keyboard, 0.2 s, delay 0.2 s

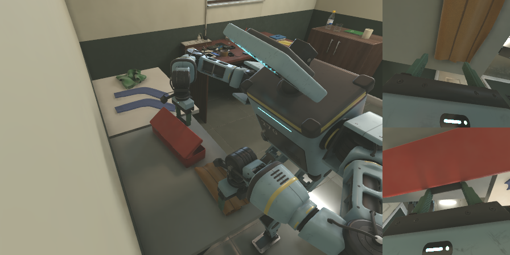R -42 582 769, 1 100 2, -60 -1 80, 70. L 139 660 392, -1 100 0, 89 0 46, 84. Base. Camera 719, -1 64 77, 100 1 0

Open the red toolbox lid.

R> a29 r14 s22 x5
